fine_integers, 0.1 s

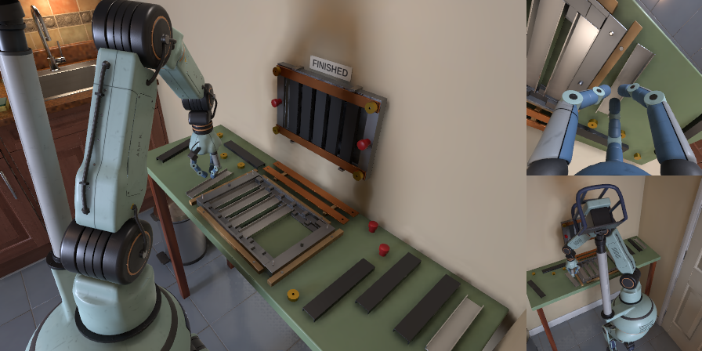R 330 270 65, 1 -2 -100, -13 99 -2, 13, tips 0 -15 147, 13 7 147, -12 8 147. Base. Camera -67 -503 677, 50 63 -59, 78 -63 -2
33029,26965,6529,-1967,31303,-340,1322,0,-1462,14672,1295,722,14686,-1216,768,14676,0,0,0

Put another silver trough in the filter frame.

32704,29848,6545,-2251,31347,-109,1294,0,-1395,14663,1271,696,14673,-1197,795,14671,-25,22,-1
